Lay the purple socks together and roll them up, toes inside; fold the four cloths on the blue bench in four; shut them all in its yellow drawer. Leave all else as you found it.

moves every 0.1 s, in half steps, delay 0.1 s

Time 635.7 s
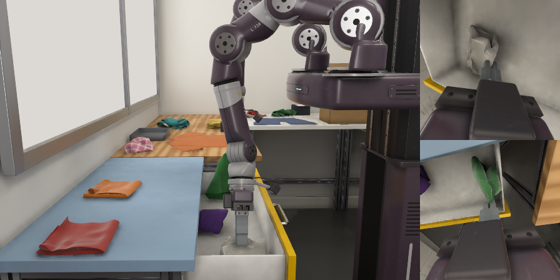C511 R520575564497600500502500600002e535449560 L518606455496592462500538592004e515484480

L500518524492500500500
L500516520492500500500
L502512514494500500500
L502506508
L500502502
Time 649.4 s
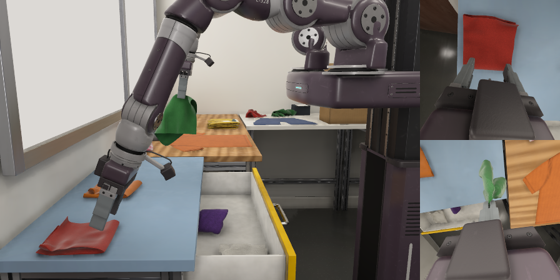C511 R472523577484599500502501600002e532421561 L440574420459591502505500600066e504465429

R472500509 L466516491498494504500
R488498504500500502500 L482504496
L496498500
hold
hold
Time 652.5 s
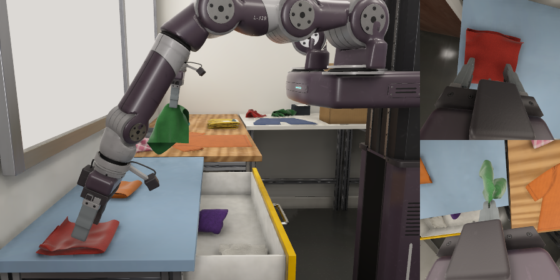C511 R467534575486599500501500600002e525430561 L435577419458591500502501600066e503472430

R500544478506502500500 L500500502
R500544476508502502500 L500498502
R502546474508500500500 L498500500502498500500
R502546474510500500500 L498500500
R502544476510502502500 L498500502500500500500
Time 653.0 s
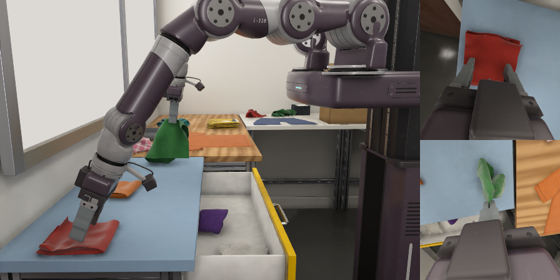C511 R466547568487599507502493600002e519437556 L433577419458591500501500600066e503473430

R502544476510502502500 L498500502
R502542474510500500500 L498500502
R501540472508500500500
R501538470508502502500 L500500500
R499536468510502502500 L498500502
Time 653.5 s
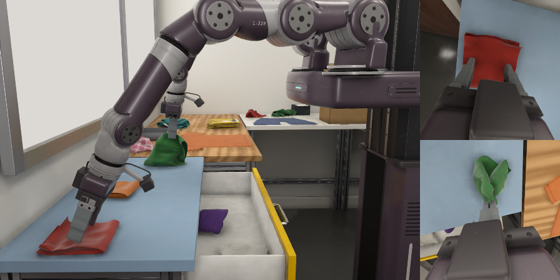C511 R466558562487598515503485599002e516445551 L432578420458591500501500600066e503474431

R501538466510500500500 L498500502
R501538466510500500500 L500500502
R499536466510502502500 L500500502
R501534468510502502500 L498498502
R501534466512502500500 L498498502
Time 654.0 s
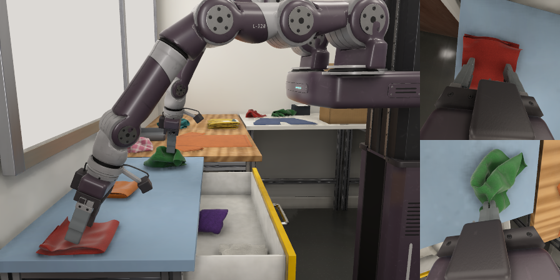C511 R465569552487596525505476597002e513455541 L431579420458591500501500600066e503476431

R501534464514500500500 L498498502
R499530464516500502500 L498500502
R499528466516502502500
R501522472514502502500 L502500502502500500500
R504514480510502500500 L500498502
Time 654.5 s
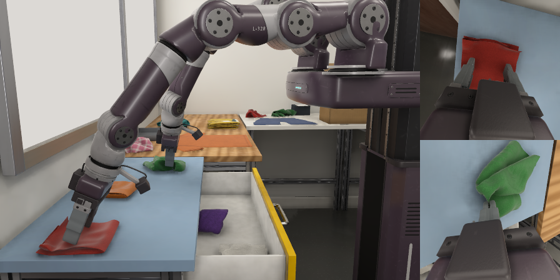C511 R465578542488592538506462592002e513468530 L430579420458591501501500600066e503477431

R502506490504500500500
hold
hold
hold
hold
hold
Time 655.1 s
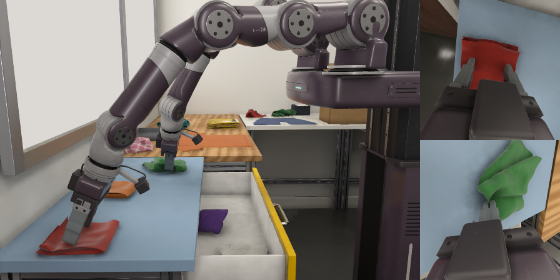C511 R465579540488590541507460591002e513471527 L430579420458591501501499600066e503478431

R502498504
L504496502
hold
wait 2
R502500502500500500520
hold
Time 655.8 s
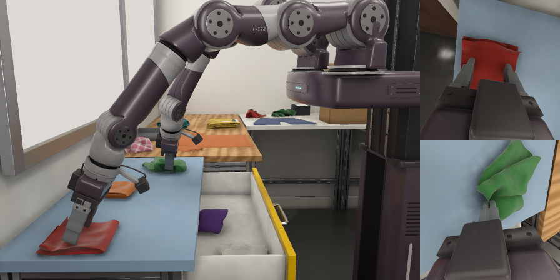C511 R465579541488591541507460591010e513471527 L430579420458591501501499600066e503478431

hold
hold
R502494498
R502486496498500502500
R502480492496500504500
R502472490496500504500
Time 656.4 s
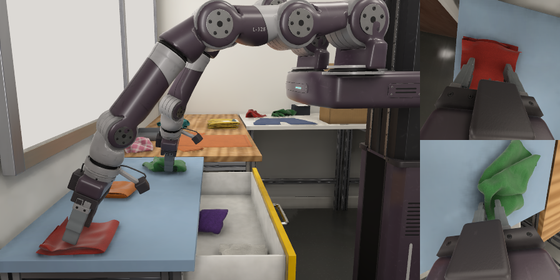C511 R465578540487591540507460591022e513470527 L430579420458591501501499600066e503478431

R502472490496500504500
R502480492
R502488496
R502494500
hold
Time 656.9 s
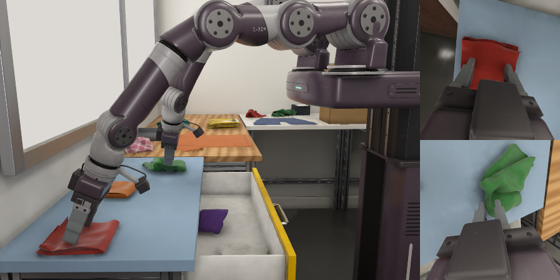C511 R465573537485591538508463592022e515465527 L430579420458591501501499600066e503478431

hold
R492494488494496504540
R478488474488492508540
R467484463482490512527
R461482453478486514500
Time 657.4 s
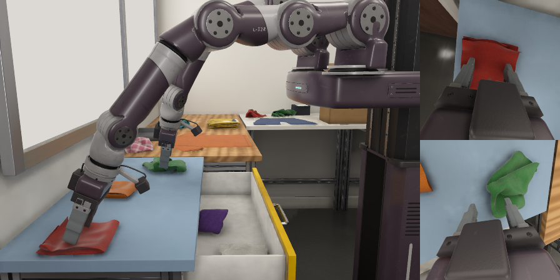C511 R461571532478593530505470595064e515463526 L430579420458591501501499600066e503478431

R459482449478484514500
R457482451478484514500
R455490447478484514500
R453498445482486512500
R449508441484486510500
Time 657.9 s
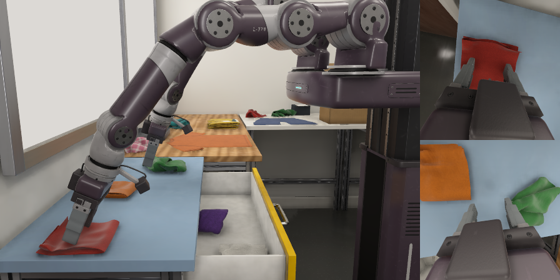C511 R448568518464593509493488599063e514462525 L430579420458591501501499600066e503478431

R445514437486484510500
R447518437488484510500
R447518437488486510500
R447522439488486510500
R449526445488486510500
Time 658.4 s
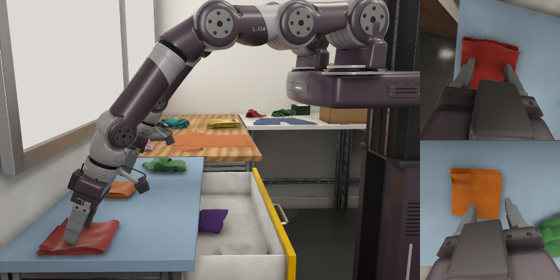C511 R434572502457590495482496598063e510472522 L430579420458591501501499600066e503478431

R463528461490490506500
R480526478
R492516492
hold
hold
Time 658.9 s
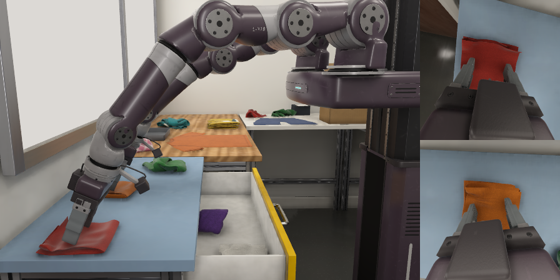C511 R427578495455589489476501597063e509490520 L430579420458591501501499600066e503478431

hold
hold
hold
R506498502
hold
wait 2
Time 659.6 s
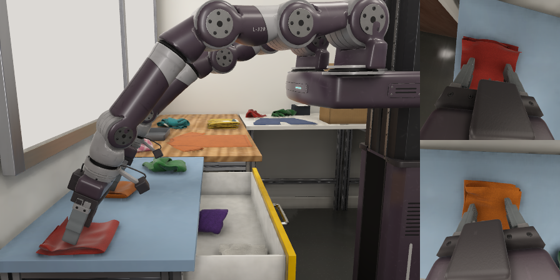C511 R427578495455588488476501597063e509490520 L430579420458591501501499600066e503478431

L502498502
R502502502 L502502502
R502504502 L504504502
R504502504 L504504500
L504504500
R504498502 L504502502
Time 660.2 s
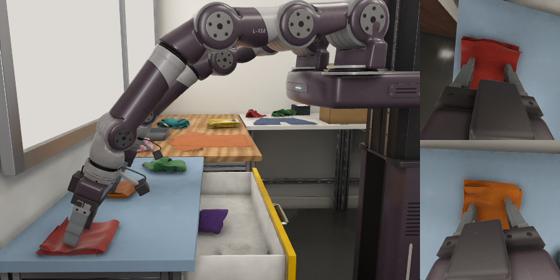C511 R427579495455588488476501597063e509491521 L430580420458591501501499600066e503479431

L504502502
R502500500
R502500502 L504500502
hold
hold
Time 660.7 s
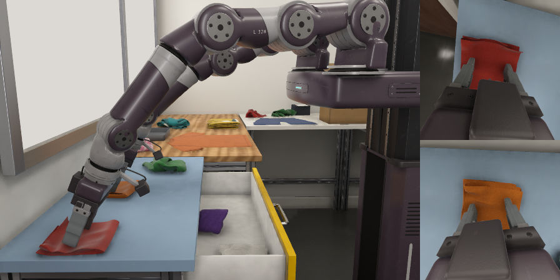C511 R427580495455588488476501597063e509492521 L430580420458591501501499600066e503479431

hold
R506498502 L508500502
R514500506500498502500 L514500504
R524500508 L522500504
R530498509500498500500 L530500505
R534498511 L534500505500502500500
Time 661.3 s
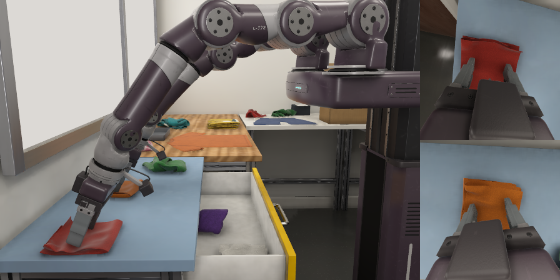C511 R431580496454588488475500597063e509485520 L433580421458591501501499600066e503476431

R534500513500498498500 L534500505
R534500511 L534500505
R534500511500498500500 L534500505
R534500509500498500500 L536500503
R534500509500498498500 L536500503
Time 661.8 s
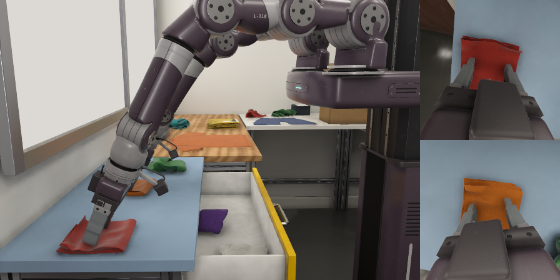C511 R439580499454588487473500596063e510477521 L441580421458591501502500600066e503470430

R534500509500498498500 L534500505
R532500511500498500500 L536500507498502500500
R534500509500498500500 L536500505
R536500509 L536500505
R534500509500498500500 L534500505
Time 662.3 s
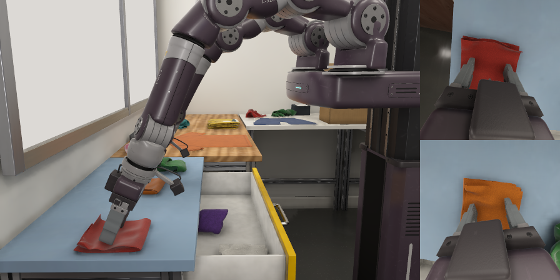C511 R448580501455588486471500596063e515474523 L449580422458591501503500600066e508468430

R534500509 L534500505
R534500509500498500500 L534500505
R534500509500498498500 L532500505
R534500511500498498500 L532500505500502500500
R534500511500498500500 L532500505
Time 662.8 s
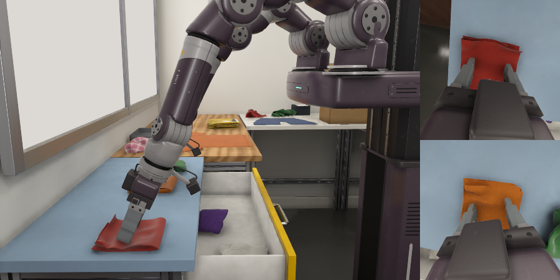C511 R456580504455588486469500595063e521473525 L457580423458591501504500600066e514467431

R532500509500498500500 L532500505
R532500509500498500500 L532500505
R532500509500498500500 L530500505
R532500509500498500500 L530500505
R532500511 L532500505
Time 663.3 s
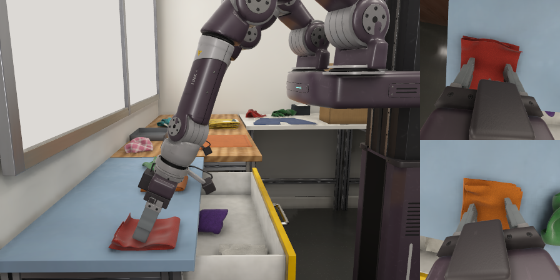C511 R464580506455588485467500595063e529472528 L465580424457590502504500600066e521467432

R532500511500498500500 L530500505
R532500509 L530500505
R532500509500498498500 L530500505
R532500511 L530500505500502500500
R532500511500498500500 L530500503
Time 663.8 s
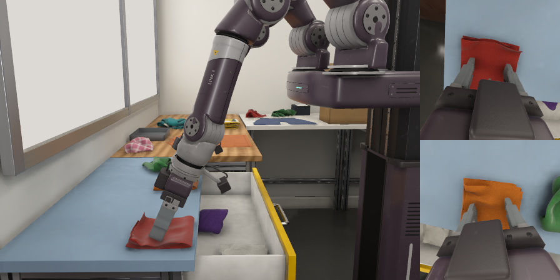C511 R473580509456588484466500594063e535471530 L473580425457590502505500600066e527466433

R532500509 L532500503
R532500509498498500500 L530500505
R528500509 L526500506
R520500508500498500500 L520500504
R512500504 L514500502
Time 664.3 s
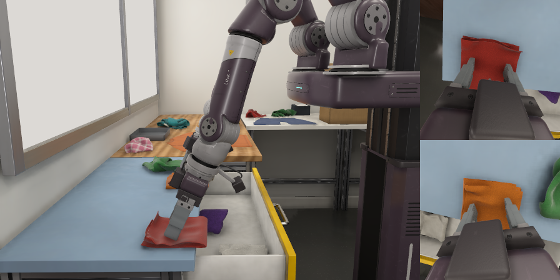C511 R480580511456588483464500593063e538469532 L479580425457590502505500600066e532466434

hold
hold
hold
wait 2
R506498500 L506498502
R510496500 L510496502
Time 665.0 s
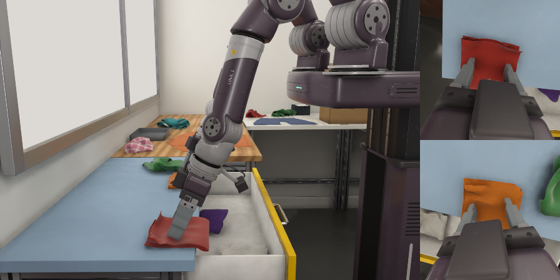C511 R481580512456588483464500593063e539468532 L481580426458591502505500600066e533465434

R508490500 L508492500
R502486500e490484496 L504486500e502496500
R500484500 L500482500
R500486502 L500484502
L502492502
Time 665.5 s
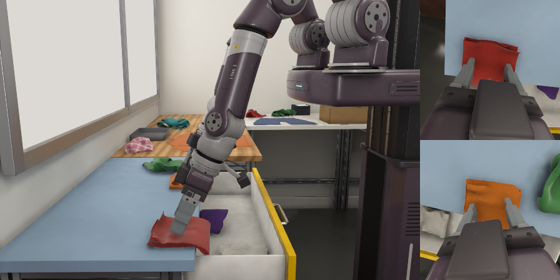C511 R482577512456588483464500593063e538465531 L481578425458591502505500600066e535463434

hold
R502498500
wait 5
R500500500
hold
hold
hold
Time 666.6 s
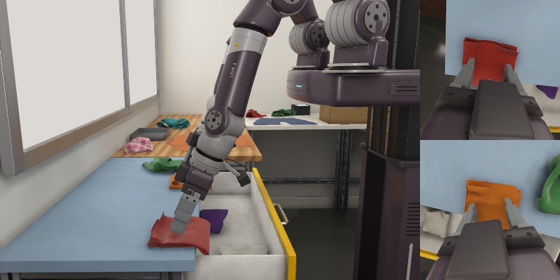C511 R482577512456588483464500593063e538464531 L482577425458591502505500600066e535463434

hold
hold
hold
hold
R502496502
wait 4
R502498500
hold
hold
R510486504498494502500 L506488500500508504500
R518474506496486506500 L512476500500516510500
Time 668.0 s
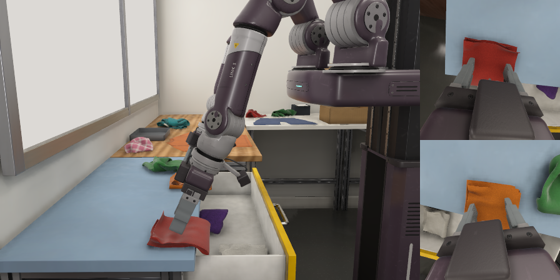C511 R482576512456588482462500593063e538463532 L482577425457590503507500600066e535462434

R526468506498480510500 L518470500502522516500
R530470505500478514500 L520468500502526518500
R526476504504480516500 L522474500494526518500
R522486502510482518500 L520482500488524518500
R518492502514484520500 L518490500484524518500
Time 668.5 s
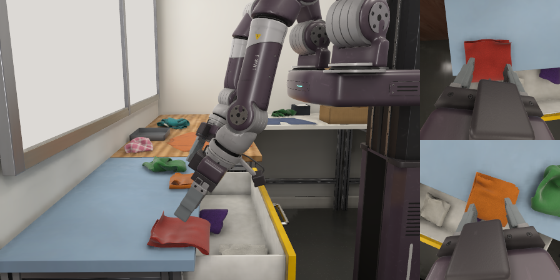C511 R489569513449582476446491584063e541456533 L487570425445583511529507595066e542458430

R518496502516484520500 L520494502482522516500
R520496502516484520500 L522494500482522516500
R520496502514484522500 L522494502482522518500
R520496502514484522500 L522496502482522518500
R522496502514484520500 L520496502482524518500
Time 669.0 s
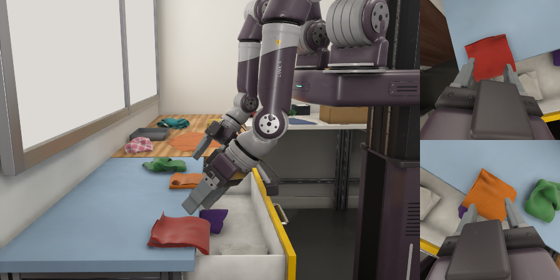C511 R494568513437575479438468572063e541457530 L492569425434575511546528584066e544458427

R520494500514484520500e385518434 L520496502482524518500e508508488
R520496500514484522500 L522496502482524516500e510512478
R522494502516482524500 L518496500484524516500e507512472
R518494500514484522500 L518494500484522518500e507514470
R518498500512484522500 L522496502482522518500e509520470
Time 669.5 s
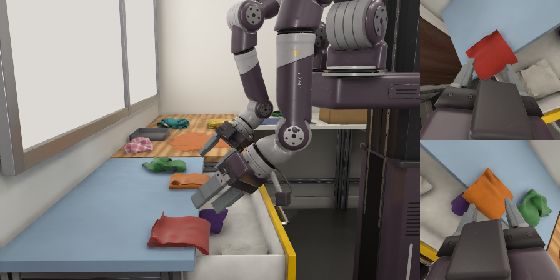C511 R498567513427565478436447556063e529462519 L497568424426566515557549566066e546461420

R522502502514484522500e467554463 L522500504480522518500e511524472
R516504502518488520500e457560447 L516504502476518516500e508524482
R512510502520490518500 L510510500474512514500e500526486
R512514502522492518500 L512512502472508515500
R512512502522492518500 L514510502470508515500
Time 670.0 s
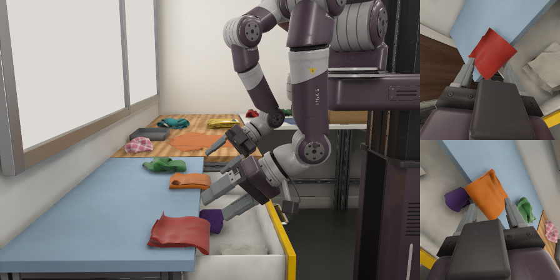C511 R503570513419556480441428538063e526475509 L501570424419557513557570544066e548468416

R512512502522492516500 L514512502470508515500
R512514502524492516500 L512514502470508515500
R510516502524492516500 L510514502470508515500
R510516502522492516500 L510514502470508515500
R510514502522492516500 L510514502470508515500
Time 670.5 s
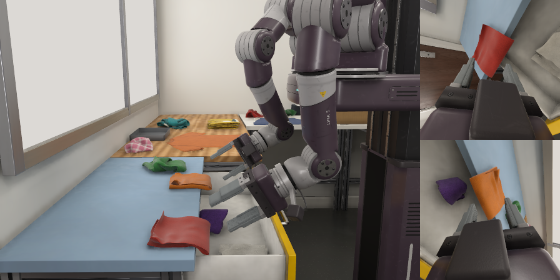C511 R505574513413547485451414516063e534486501 L504574424413548505548586517066e550478415

R512514502522494516500 L510512502472508515500
R510510502518496512500 L510510502478506512500
R506506502512496508500 L508506502484502508500
R502502502506498504500 Le477522466
R502502502e502502500 L502500502498500500500e475512466
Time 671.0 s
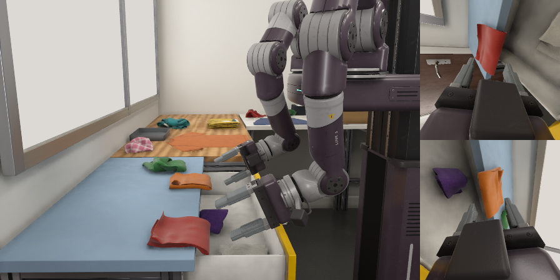C511 R507576513409540488459409501063e540492497 L506577425409541501541591499066e552486414

R502500502500500500500
hold
hold
hold
hold
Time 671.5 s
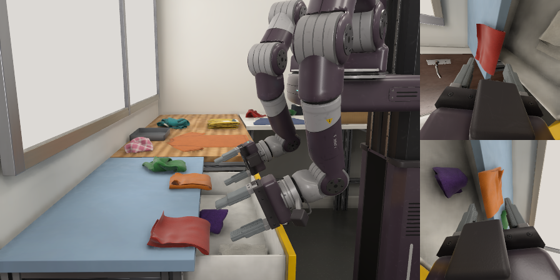C511 R507576513409540488459409501063e540492496 L506577424409541501541591499066e549487411

R500500502 L500498502
L498500502
hold
hold
hold
R494504502 L496502502
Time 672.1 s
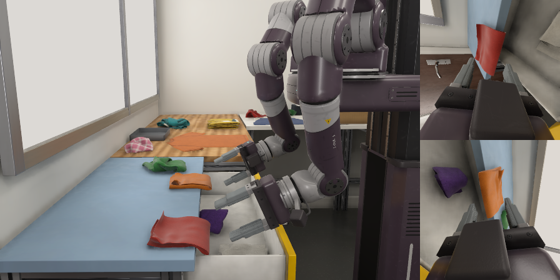C511 R507577513409540488459409501063e540492497 L505577425409541501541591499066e549487411

R486508502 L488506502
R478512502 L478510500
R474514500 L474512500
R474514500 L474512502500500502500
R474512500 L472510503
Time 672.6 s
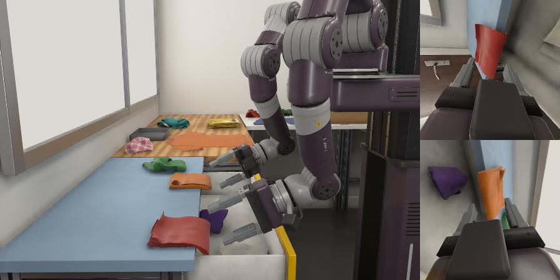C511 R502580513409540488459409501063e534494502 L500580425409541501541591499066e544490414

R472510503 L472510503
R470510503 L474508500
R478508502 L480504500
R486502502 L486502502
hold
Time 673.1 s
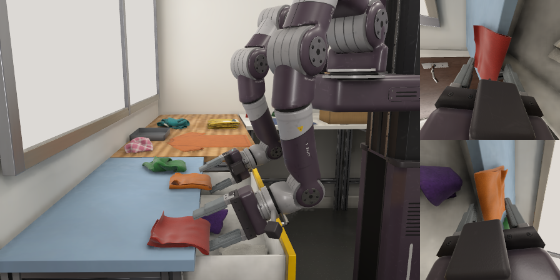C511 R494583513409540488459409500063e529495507 L493582425408540501540592500066e539492418

R500498502
hold
hold
R502500502500500500494 L502498502498500500494
hold
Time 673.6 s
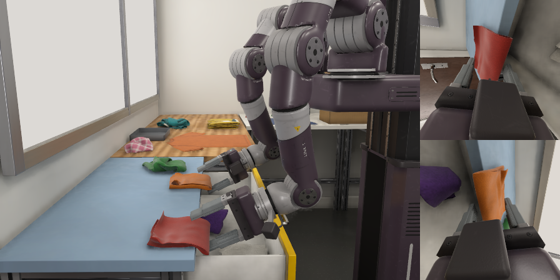C511 R494583513409540488459409500057e529495507 L493583425408540501540592499060e539492418

R502498502500500500494 L502498502500500500494
hold
R502498502500500500494 L502498500500500500494
hold
R502498502498500502494 L502498502500500500494
